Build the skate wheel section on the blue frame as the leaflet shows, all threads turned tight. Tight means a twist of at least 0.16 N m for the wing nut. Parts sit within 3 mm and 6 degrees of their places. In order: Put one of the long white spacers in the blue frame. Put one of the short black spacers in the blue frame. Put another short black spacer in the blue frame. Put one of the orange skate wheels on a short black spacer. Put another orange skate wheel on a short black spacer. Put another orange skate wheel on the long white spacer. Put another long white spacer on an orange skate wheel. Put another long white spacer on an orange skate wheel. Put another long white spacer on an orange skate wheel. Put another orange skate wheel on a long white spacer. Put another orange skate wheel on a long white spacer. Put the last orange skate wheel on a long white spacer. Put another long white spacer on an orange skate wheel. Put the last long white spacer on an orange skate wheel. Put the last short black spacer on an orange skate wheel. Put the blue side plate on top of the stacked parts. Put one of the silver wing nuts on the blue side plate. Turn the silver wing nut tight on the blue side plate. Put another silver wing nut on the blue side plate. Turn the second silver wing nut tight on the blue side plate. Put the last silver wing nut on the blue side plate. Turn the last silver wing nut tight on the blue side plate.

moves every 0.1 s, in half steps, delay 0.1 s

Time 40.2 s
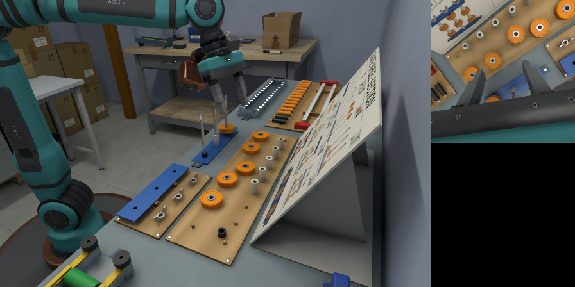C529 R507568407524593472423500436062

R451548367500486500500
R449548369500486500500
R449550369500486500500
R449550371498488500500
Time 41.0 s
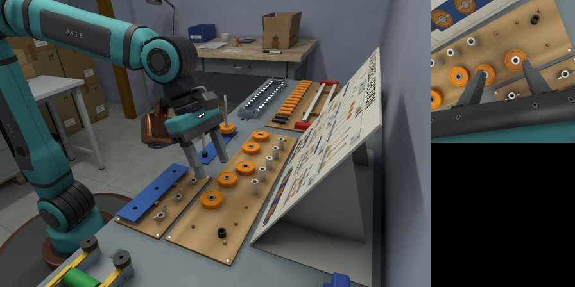C529 R492583366528593476434501425062

R491518485
hold
hold
hold
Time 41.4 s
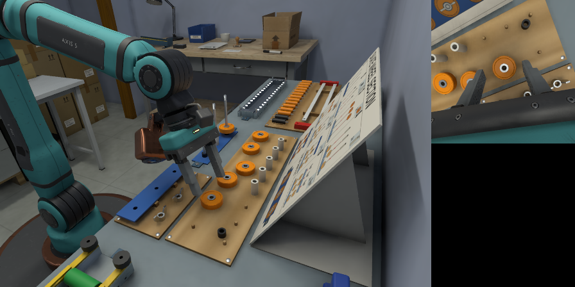C529 R491588362529593476435500424062

hold
hold
R500498502
R500498504
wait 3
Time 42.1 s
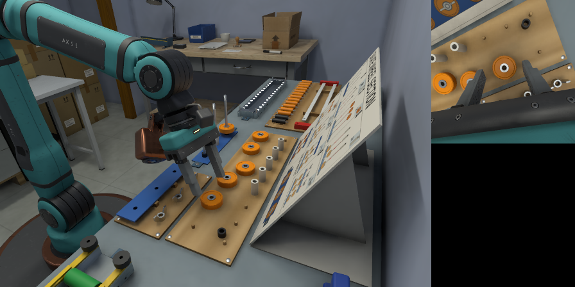C529 R491588362529593476435500424062

R500516500
R500534500
R500550500
R500552500
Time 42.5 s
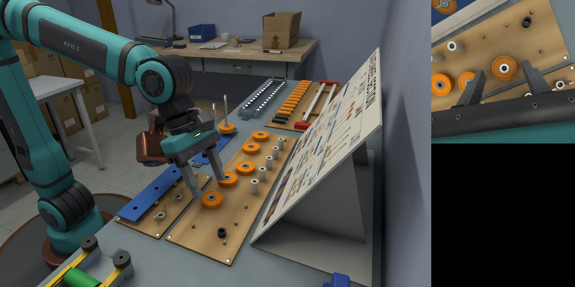C529 R491591362529593476435500424062

R498540502
R498526502
hold
hold
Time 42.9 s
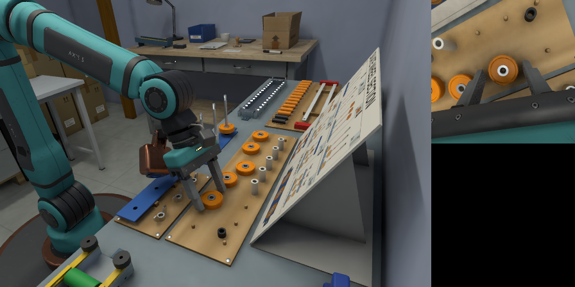C529 R491598362529593476435500424062

hold
R498498500500500500475
hold
hold
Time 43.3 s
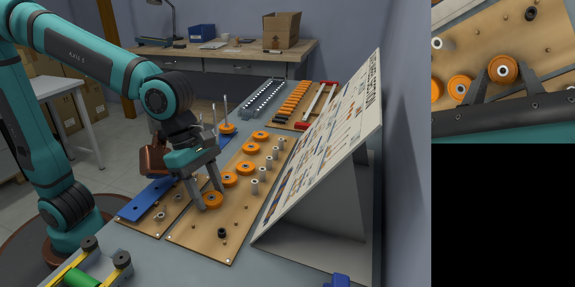C529 R491598362529593476435500424046

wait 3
R500478502
R499458506
R496432528500498500500
R492416551500496500500
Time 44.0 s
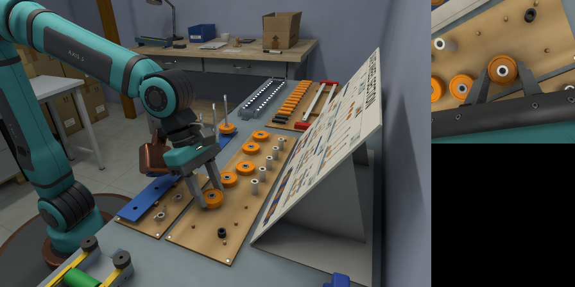C529 R491596362528593476435500424046

R489410581500492500500
R488408599500490498500
R485412611500490500500
R484414613500490500500
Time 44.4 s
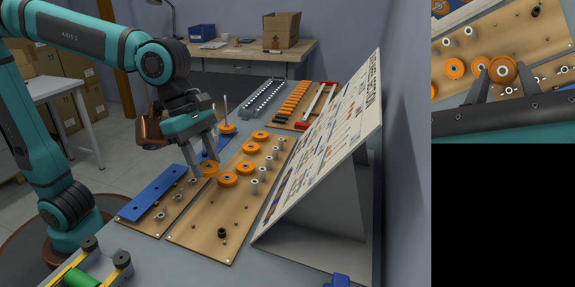C529 R490584370529593476437500422046

R484416617502490500500
R486420617502490500500
R486432619502490498500
R486448617502490498500
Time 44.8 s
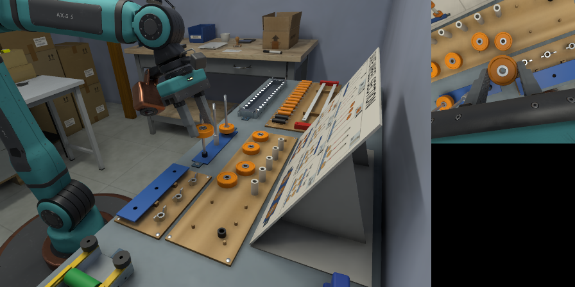C529 R488569391530593478442499419046

R488478595500492500500
R490504569500494500500
R495514538
R496512518502498500500
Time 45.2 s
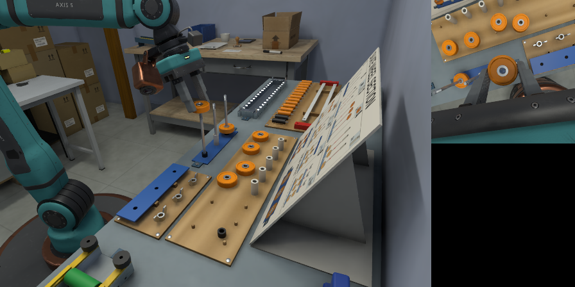C529 R486563408532593479446499416046

hold
hold
hold
R500500500
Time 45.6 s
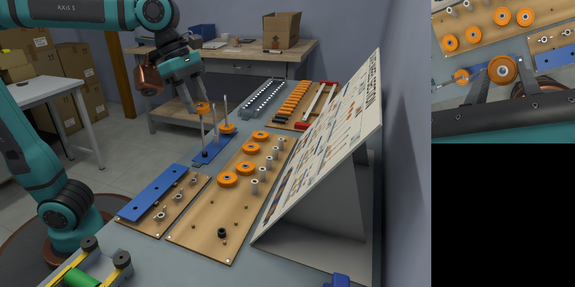C529 R486565410532593480446500416046

R500504500
R500510500
R498518502
R498528502
R498542502
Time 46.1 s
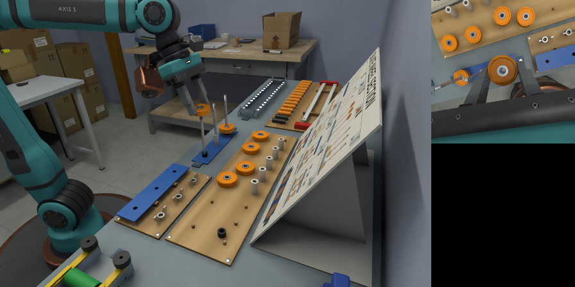C529 R486566410532593480446500416046

R498566500
R498588500
R498604500
R498606502
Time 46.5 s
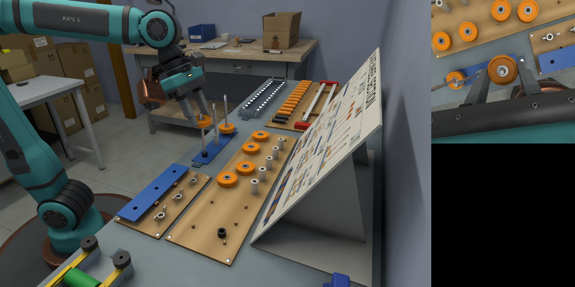C529 R486574410532593480446500416046

R498592502
R498570502
R498544500
R498524502500500500511
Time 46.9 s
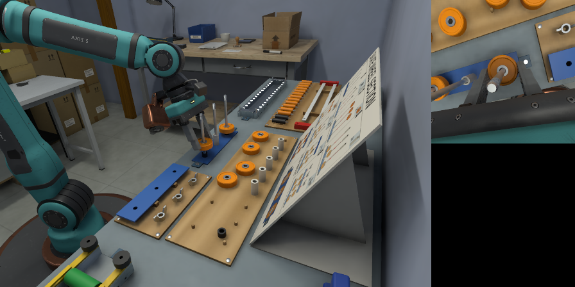C529 R486592410532593480446500416046

hold
hold
R498500500
hold
hold
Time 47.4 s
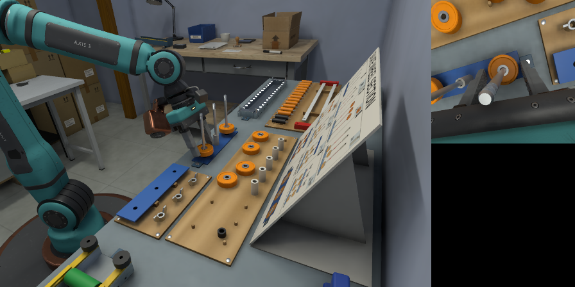C529 R486595410532593480446500416057

hold
R498480500
R498460500
R498426500
R498400500
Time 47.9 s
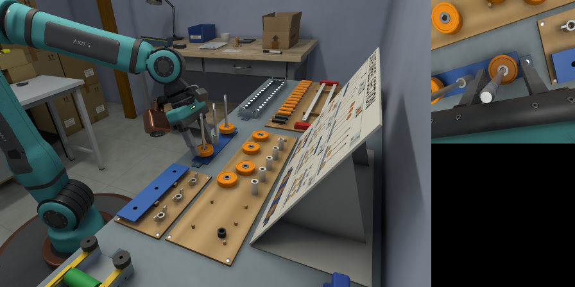C529 R486593410532593480446500416057

R500380500
R504372496500506500500
R524382482500524500500
R547402464500546500503
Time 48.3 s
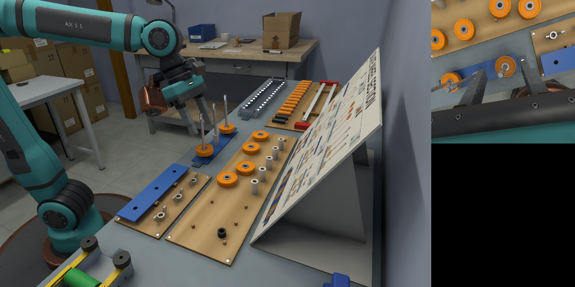C529 R486576410531593480446500416057

R567438449500564500500
R575470440500574500503
R570496438498580500500
R560514435498582500500
